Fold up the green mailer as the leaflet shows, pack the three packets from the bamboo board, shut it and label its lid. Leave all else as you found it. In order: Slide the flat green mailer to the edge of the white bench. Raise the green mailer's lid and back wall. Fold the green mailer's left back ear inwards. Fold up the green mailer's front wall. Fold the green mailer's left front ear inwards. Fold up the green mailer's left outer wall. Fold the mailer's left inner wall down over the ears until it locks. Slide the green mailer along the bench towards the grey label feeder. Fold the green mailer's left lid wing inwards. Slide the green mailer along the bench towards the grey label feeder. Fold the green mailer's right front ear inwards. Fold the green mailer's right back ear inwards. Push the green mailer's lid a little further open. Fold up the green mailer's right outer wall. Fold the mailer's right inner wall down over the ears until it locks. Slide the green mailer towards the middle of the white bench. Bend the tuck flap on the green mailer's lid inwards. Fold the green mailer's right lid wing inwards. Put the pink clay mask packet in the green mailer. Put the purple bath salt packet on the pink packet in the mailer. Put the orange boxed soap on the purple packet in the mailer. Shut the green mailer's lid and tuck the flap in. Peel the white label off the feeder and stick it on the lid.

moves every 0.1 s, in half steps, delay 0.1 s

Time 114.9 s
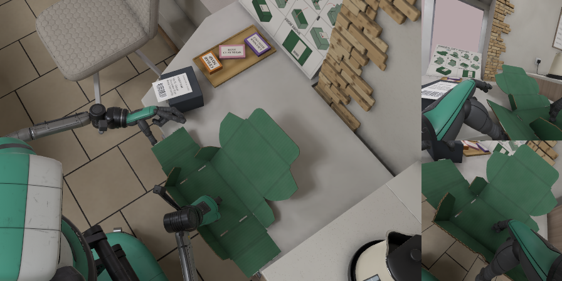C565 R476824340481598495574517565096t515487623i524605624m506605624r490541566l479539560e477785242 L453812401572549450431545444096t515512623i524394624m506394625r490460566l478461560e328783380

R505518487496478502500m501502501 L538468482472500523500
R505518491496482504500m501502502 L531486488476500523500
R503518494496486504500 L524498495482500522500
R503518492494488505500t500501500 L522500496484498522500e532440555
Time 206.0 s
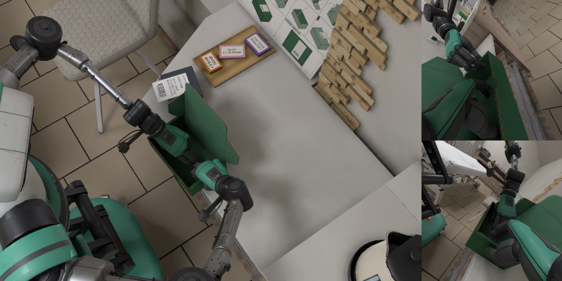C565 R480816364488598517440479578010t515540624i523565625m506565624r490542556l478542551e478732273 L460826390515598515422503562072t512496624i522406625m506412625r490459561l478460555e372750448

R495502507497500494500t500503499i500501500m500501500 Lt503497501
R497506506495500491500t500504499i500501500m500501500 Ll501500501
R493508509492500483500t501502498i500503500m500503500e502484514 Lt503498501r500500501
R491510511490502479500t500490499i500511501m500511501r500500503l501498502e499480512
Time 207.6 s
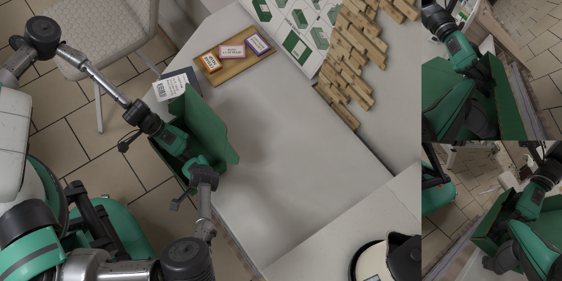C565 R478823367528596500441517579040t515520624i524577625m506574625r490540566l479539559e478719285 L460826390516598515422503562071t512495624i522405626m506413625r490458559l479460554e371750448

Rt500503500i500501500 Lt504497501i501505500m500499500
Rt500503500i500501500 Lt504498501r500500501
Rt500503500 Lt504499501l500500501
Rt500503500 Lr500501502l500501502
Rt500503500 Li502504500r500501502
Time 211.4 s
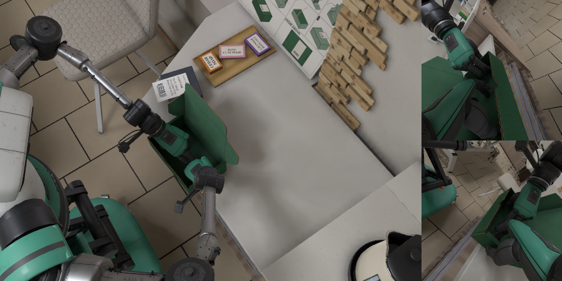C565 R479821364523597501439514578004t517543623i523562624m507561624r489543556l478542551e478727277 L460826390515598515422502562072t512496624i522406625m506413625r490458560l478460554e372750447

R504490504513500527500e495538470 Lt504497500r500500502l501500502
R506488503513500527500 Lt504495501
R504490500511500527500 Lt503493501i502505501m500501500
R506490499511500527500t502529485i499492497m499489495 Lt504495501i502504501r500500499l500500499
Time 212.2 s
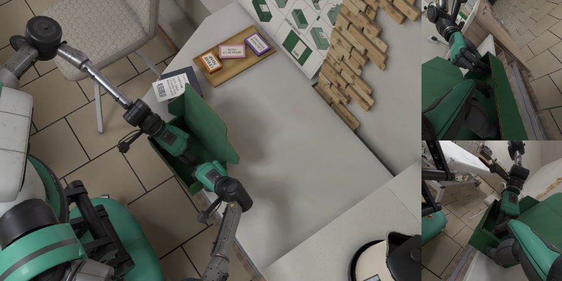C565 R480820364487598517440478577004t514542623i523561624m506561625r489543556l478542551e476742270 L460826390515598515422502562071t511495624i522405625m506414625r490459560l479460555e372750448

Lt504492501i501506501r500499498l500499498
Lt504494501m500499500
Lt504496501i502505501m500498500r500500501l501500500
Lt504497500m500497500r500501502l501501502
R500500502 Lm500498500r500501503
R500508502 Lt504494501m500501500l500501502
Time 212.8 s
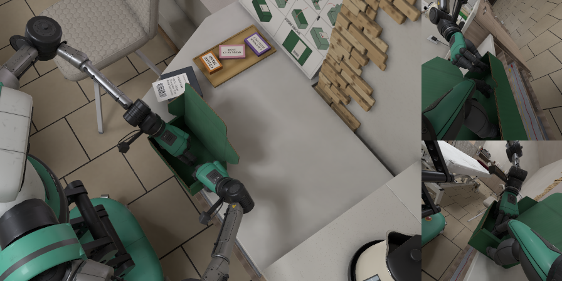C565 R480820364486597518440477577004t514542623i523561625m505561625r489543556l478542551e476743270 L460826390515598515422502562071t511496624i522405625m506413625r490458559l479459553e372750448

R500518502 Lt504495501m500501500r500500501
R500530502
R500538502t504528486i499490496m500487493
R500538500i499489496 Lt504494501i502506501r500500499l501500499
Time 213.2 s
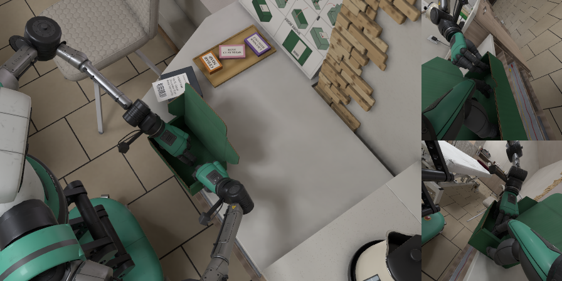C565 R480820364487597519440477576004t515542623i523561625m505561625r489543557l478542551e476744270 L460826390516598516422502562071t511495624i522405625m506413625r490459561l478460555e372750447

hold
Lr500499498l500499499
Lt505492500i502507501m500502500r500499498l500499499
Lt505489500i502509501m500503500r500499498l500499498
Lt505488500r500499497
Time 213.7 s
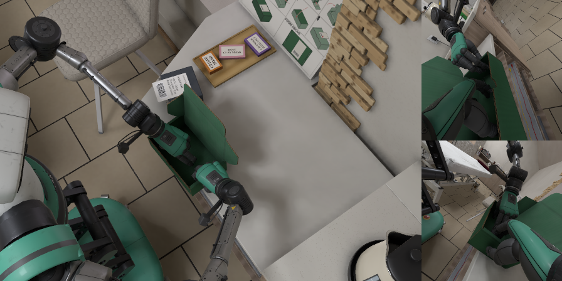C565 R480820364488597520440476576004t515542623i524561625m506561625r489543557l478542551e476744270 L460826390515597516422502562070t510495624i521405625m506414625r490458559l478459554e372750447

Rt504526487m499488494 L496524504t505491501i502508501m500501500l500499498
R500528500t503524489i498491497m499489495 L498516504t505494501i502507501m500498500
R500522500t503522490i498492497m499490495 L498504504t505496501i502506501m500497500r500500501l500500501
R498514502t503521491 L498494504t504498500m500497500r500501502l501501502
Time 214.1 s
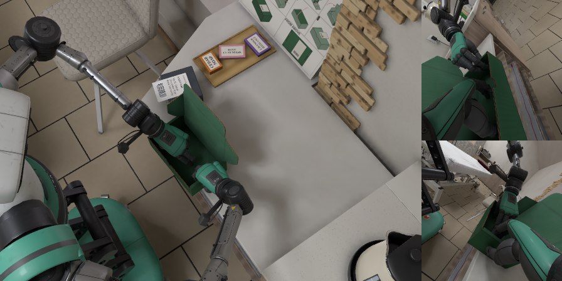C565 R480820364488597520440477576004t515542623i524561625m506561625r489543557l478542551e476744269 L460826390515598516421502562068t511493624i521404625m506416625r490457557l478458551e372750447

R498506502t503520491i499493497m500491495 L498488502t503501500i502504501m500498500r500501503l501501503
R500506500t502519492i499492497 L500488500t501505500i501503500m500497500r500502508l501502507
R502506498 L502492502t500505500
R506506499t502517493m500490496 L506498503
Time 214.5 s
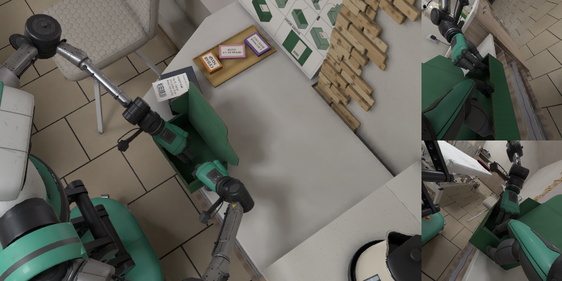C565 R480820365486597519440477577004t515543623i523563625m506562625r489543556l478542551e476744270 L459824391514598516422501562067t515492625i524409626m506412625r490459561l479460555e371749448

L506500503l500500501
hold
hold
R500500500500500500500 L500500500
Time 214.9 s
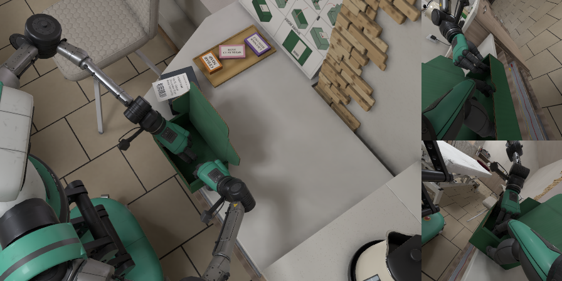C565 R481820365486597519440477577004t515543623i523563625m506562625r489543556l478542551e476744270 L460823391513598516422500562070t515496625i524411626m506411625r490460566l479461559e372748448

hold
hold
hold
hold
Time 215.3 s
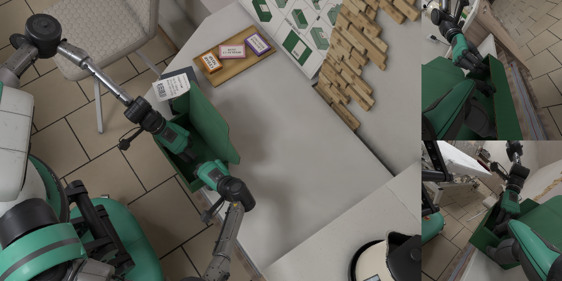C565 R481820365486597519440477577004t516543623i523563625m506562625r489543556l478542551e476744270 L460823391513598516422500562070t515496625i524411626m506411625r490460566l479461559e372748448

R507504505500500502500 L507502509
R514508513500500504500 L514504519
R522508518 L522502520
R526506519 L526502519
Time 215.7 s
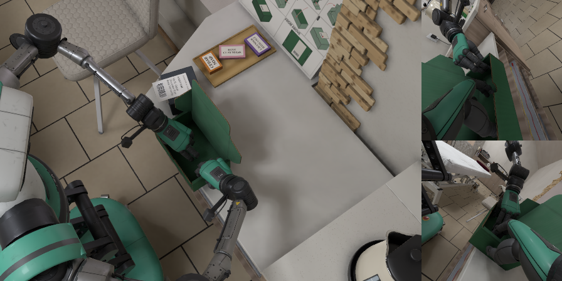C565 R483820367485597519440476576005t516543623i523563625m506562625r489543556l478542551e477744272 L462824394513598516422500562070t515496625i524411626m506411625r490460566l479461559e372748448

R530506519 L530502519
R528506517 L528500517
R517506510 L517498510
L507500505
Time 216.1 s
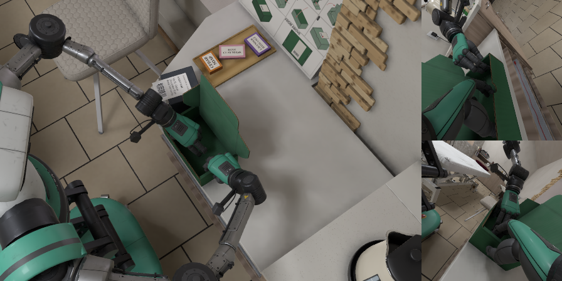C565 R489820371485597520440476576004t516543623i523563625m506562625r489543556l478542551e477746278 L468824397513598516422500562070t515496625i524411626m506411625r490460566l479461559e376747447

hold
R500506500
hold
B504500499
B510500498
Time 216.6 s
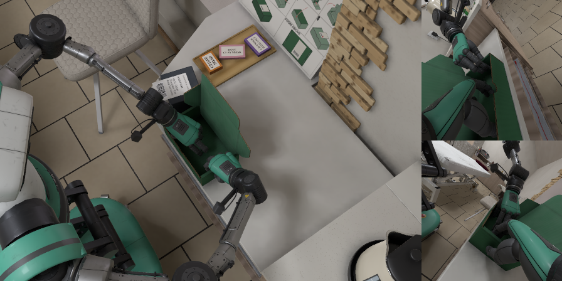C565 R489820371486597520440476576004t516543623i523563625m506562625r489543556l478542551e477746279 L468824397513598516422500562070t515496625i524411626m506411625r490460566l479461559e376747447

B517500496
L504504502498500500500 B523500494
L502502502 B528500493
B532499493
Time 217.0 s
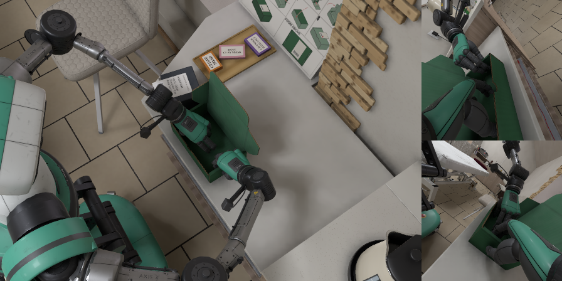C565 R496820373486597520441476577004t516543623i523563625m506562625r489543556l478542551e483746281 L476824400514598516423501563070t515496625i524411626m506411625r490460566l479461559e383747450

B534499492
Rt501516493i499491497m499490495 B535499491
B534500491
B532500492
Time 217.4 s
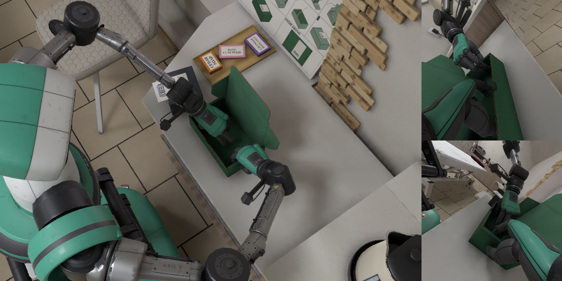C565 R510820378486597520443476579005t516543623i523563625m506562625r489543556l478542551e494746285 L491824405514598515424501565070t515496625i524411626m506411625r490460566l479461559e398747457

B529500493
B524499495
B518499496
B511500497
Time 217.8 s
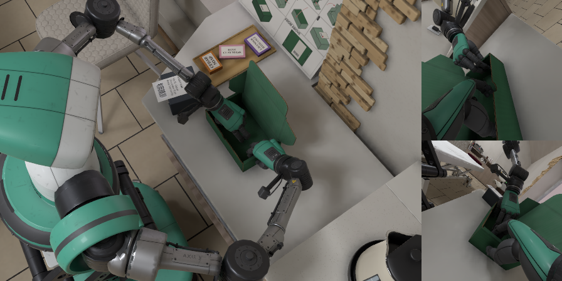C565 R521820381486597520445475580005t516543623i524563625m506562625r489543556l478542551e504746289 L502824408514598515425501567070t515496625i524411626m506411625r490460566l479461559e411747462

hold
hold
hold
hold
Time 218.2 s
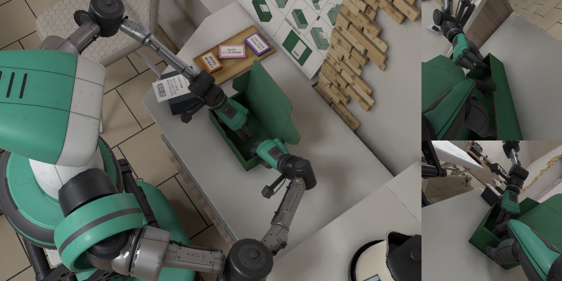C565 R523820381487597520445476580005t515543623i524563625m506562625r489543556l478542551e506746290 L504824409515598515426501567070t515496625i524411626m506411625r490460566l479461559e415747464

hold
hold
R500498500500500500500t501514494i499492497 L493508509
Rt501506498i500496499m500496498 L487516514502502500500
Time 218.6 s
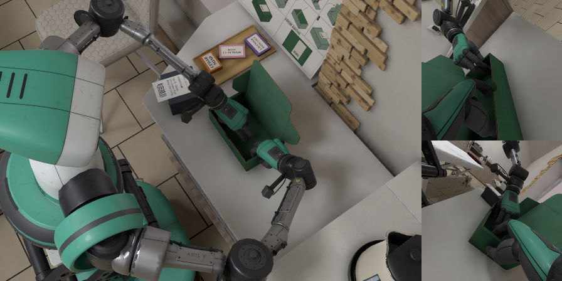C565 R523820381487597520445476580005t515543623i524563625m506562625r489543556l478542551e506746290 L504824409515598515426501567070t515496625i524411626m506411625r490460566l479461559e415747464

Rt500499500i500501500m500501500 L489522511
R500490500t500499500 L494526505
R500450500500502502500t500499500i500502500m500502500 L496526502i500502500
R504408502505508506500t500499500i500502500m500502500 Li501502500
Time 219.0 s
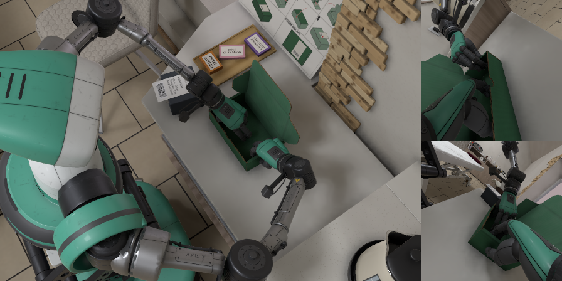C565 R523818381487597520445476580009t515541624i524565625m506563626r489543556l478542551e506746290 L503825410517598515426502568071t514496625i523409625m506411625r490460566l479461559e413748464

R519396504514528519500t500497500i500504500m500504500 Li501502500
R533408508524550533500t500485500i500509500m500509499r500498504l500498503 Lt502499500
R554414512531560541500t500479501i500514501m500513500r500499503l500499503 Lt502498500i502503501
R566416517533562543500t500478501i500516500m500514500r501498507l501498506
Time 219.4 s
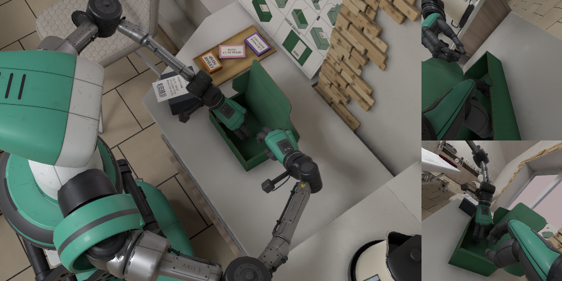C565 R527797383479590537472458586024t515532624i524572625m506570625r489542558l478541552e504741280 L503825410516598515426502568072t514497624i523410625m506411625r490460566l479461559e413748464

R573422520533562541500i500509500m500508500l501500504 Lt503498500
R571434522533562541500t500492500i500503500r500500504l500500503
R560450517533562541500i500498500r500500502l500500502 Lt503497500i502504501
R542466515531560539500i500497500r500500502
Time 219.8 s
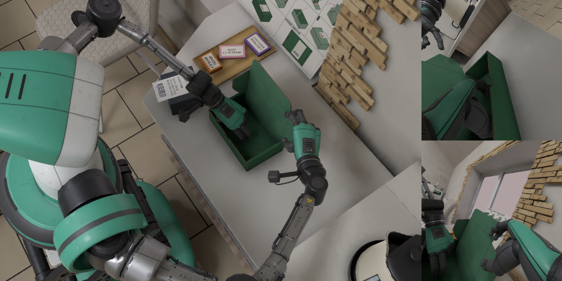C565 R542779387478571567526438574053t515514625i524583626m506581625r490541564l478540557e501744273 L503825410517598514426503568072t514497624i523410625m506411625r490460566l479461559e413748464

R509484529525542523500
R481500548517520504500l501500501
R467506562513506490500i500499500r500500501
R466506558514500482500l500499501 Lt503496501i502505501
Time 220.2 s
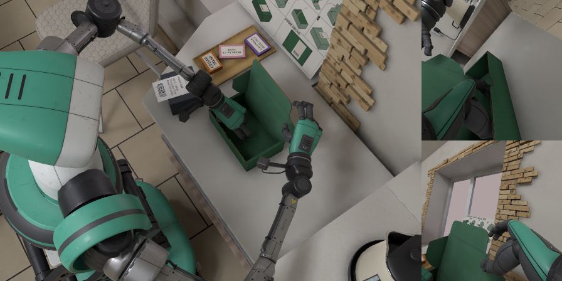C565 R542776395488557581549432554053t515513624i524581626m506581625r490540566l479540559e498752270 L503825410517598514426503568072t515497624i524410625m506411625r490460566l479461559e412748464

R478506537526494463500l500499501
R491510511540490445500 Li501505500
R500518496545488438500
R502522496545484436500 L494526503503500506500i501506500
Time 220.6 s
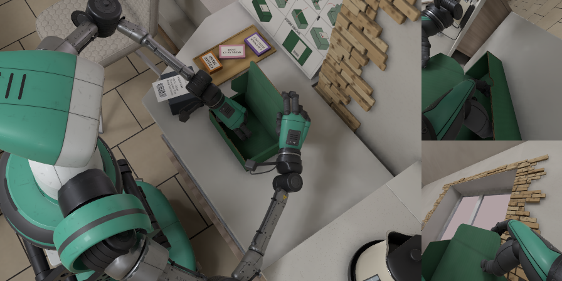C565 R538777401499540592522411539053t516513625i524581626m506581625r490540566l479539560e492770278 L503825410517598514426503567072t515497624i524410625m506411625r490460566l479461559e413748464

R498530496541480437500 Lt503495500
R494542497536476442500t495501500i500499500
R491550495525478455500t495504500i500495500m500497500r500500499l500500499
R489556493512484468500t496507499i500491500m500495499r500500497l501500497 Li502507501
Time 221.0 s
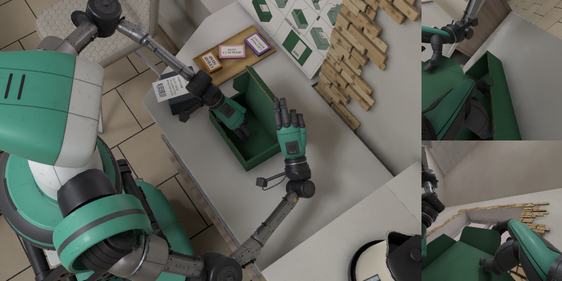C565 R536781400497513599477403512054t519516624i524589625m506581625r490540566l479539560e489780292 L503825410517598514426503567071t514496624i524409625m506411625r490460566l479461559e413748464

R489556493504492485500t498509499i500488500m500495499 Li502508501
R493546493500496498500t499505499i500490500 Lt504495501
R498514484500500504500t499499500i500492500m500501500
R507476471501504506500t500490501i499497500m501502500r500500502l500500501 Li501508501
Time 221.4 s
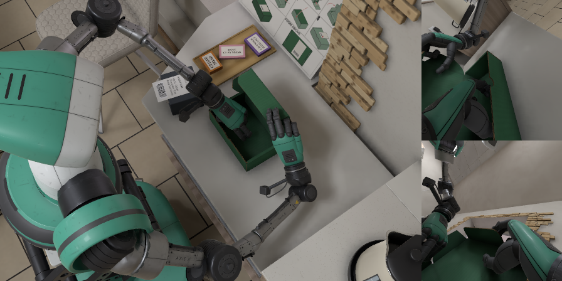C565 R534789398493509599468405507043t516524623i524584625m506580625r490540563l479539557e489781300 L503825410517598514426503567071t515496624i524409625m506411625r490460566l479461559e413748464

R523454455494522521500t499486501i500501500m500505500l500500502 Li501509501
R532450444488540538500t500493501i500496500m500501501e465498373
R533466438477542547500t499495500i500498500m500501500r500500501 Lt503494501
R531490440465536548500i500499500l500500501
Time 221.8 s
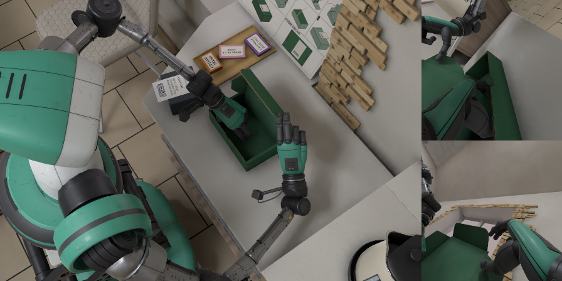C565 R539780388511515598489402517054t515513625i524582625m506582625r490540565l479539559e485782282 L503825410517598514426503568071t515497624i524410626m506411625r490460566l479461559e413748464

R524524447456526551500m500501500 Li501509500
R517550456450516554500
R512564464450512554500 Lt504493500
R510566469451512550500
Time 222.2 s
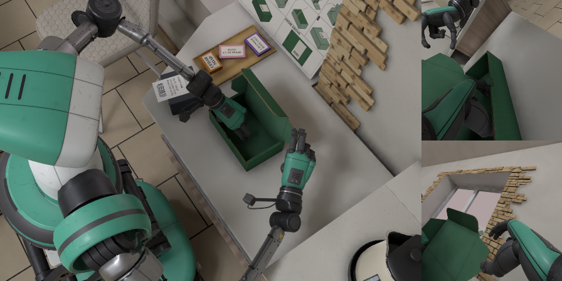C565 R544787376514552584530417547056t515511624i524582625m506582625r490540566l479539560e482770261 L503825410516598514426502567071t515497625i524410625m506411625r490460566l479461559e413748464

R507558475459510543500
R506536483467508532500e530428497
R505522491475506525500e529436505 Li501510500
R503518494478506523500e532434514 Lt504492500i501510501
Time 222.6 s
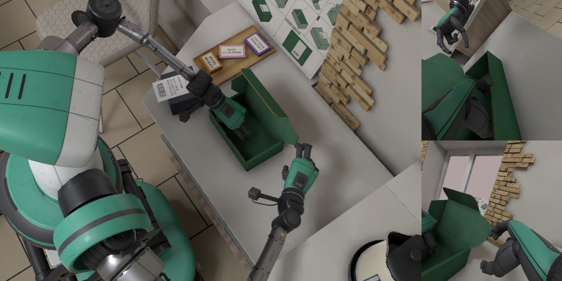C565 R544798372502573568553441562056t515511624i524582625m506582625r490540566l479539560e489753257 L503825410516598514426502567071t515497624i524410625m506411625r490460566l479461559e413748464

R503520494478504523500e530430519 Li501511501
R514516502476504523500e536428536
R535512522476504523500e547426563
R543504527480502518500
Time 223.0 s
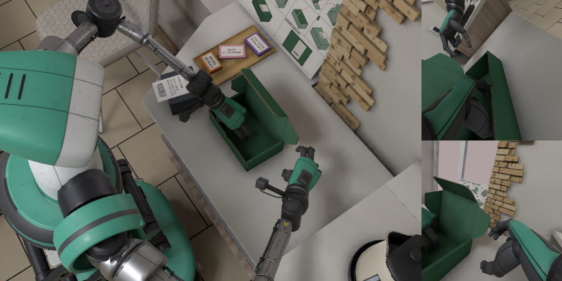C565 R546801371490583555564463567056t515511624i524582625m506582625r490540566l479539560e496739261 L503825410517598514426503567069t515495624i524410625m506411625r490460566l479461559e413748464

R530502517 Lt503494501
R511500505 Li500511500
hold
Lt503495500
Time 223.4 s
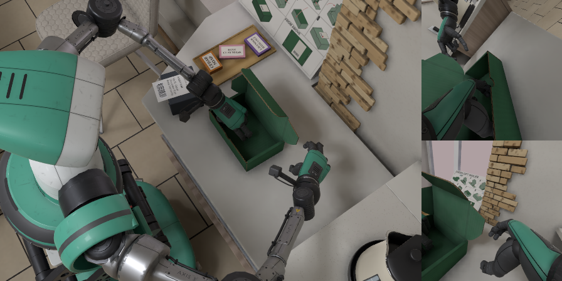C565 R550802374485585550566472569056t515511624i524582625m506582625r490540566l479539560e501731270 L503825410516598514426502567069t515495625i524410625m506411625r490460566l479461559e413748464

R491502513
R474500535502500504500
R469500544505498506500
R481500526
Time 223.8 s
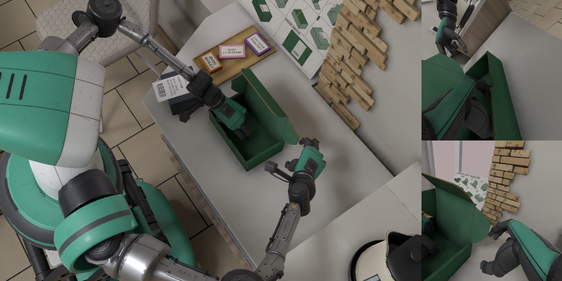C565 R546801378483585551567472569056t515511624i524582625m506582625r490540566l479539560e502731272 L503825410516598514426503568070t515495624i523411625m506411625r490460566l479461559e413748464

R484502502502498502500 Lt503495501i501511501
R466502486504496504500
R447504480511492505500
R440504485515490506500
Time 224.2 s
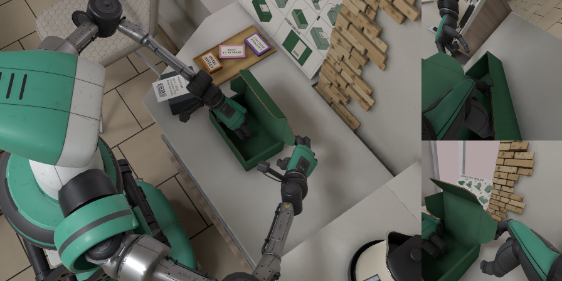C565 R540801378481583553566471570057t515511624i524583625m506582625r490540566l479539560e501732270 L503825410516598514426503568069t515495625i524411626m506411625r490460566l479461559e413748464

R439502499517488506500
R444500523519486504500i501497500
R448498542520486502500i501495500
R454494560524486495500
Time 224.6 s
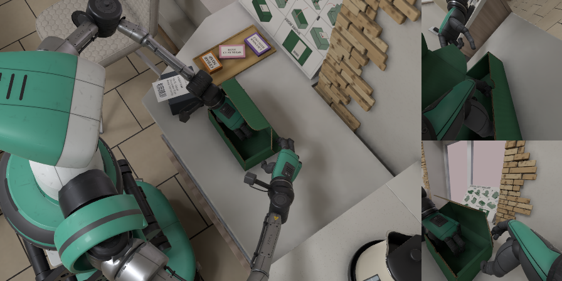C565 R529801379475575561562464570058t515511624i521586625m506582625r490540566l479539560e496742262 L503825410517598514426503568066t516495625i524417626m506411625r490460566l479461559e413748464

R466494570523488491500i504493500 Li501499500
R486502568519494494500i504493500 Lt502496500i501492501
R509508559516498496500i503492500 Li501489501
R526510549514500496500 Li500488501
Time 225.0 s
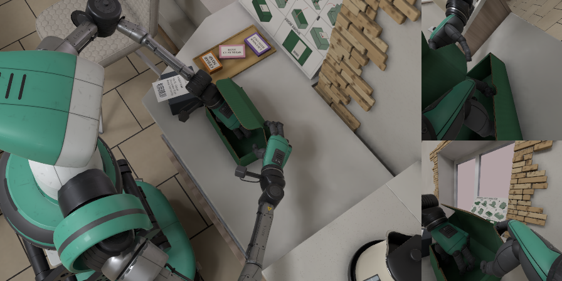C565 R524800392475566570556451567056t515511624i524581625m506582625r490540566l479539560e495756267 L502825410516598514426502568061t516493625i524424625m506411625r490460566l479461559e412748464

R528510537 Lt501499500i500485501
R518508520504502500500i499502500r499500501 Li500483500
Ri498504500 Lt501500500i501481500
Lt501501500i501479499
